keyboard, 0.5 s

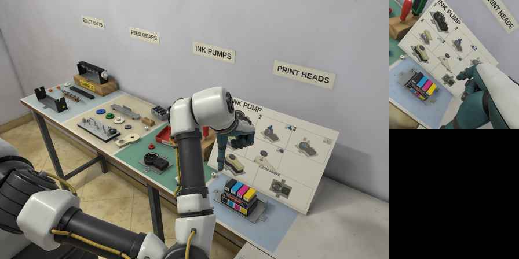R 90 487 611, 6 100 -3, 54 0 84, 72, tips 15 -12 123, 15 105 124, 6 43 74, -10 40 66, -21 39 60. Base. Camera 803, -1 55 83, 100 2 0

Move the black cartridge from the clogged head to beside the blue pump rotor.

> a13 f61 w36 i1 e4 j2
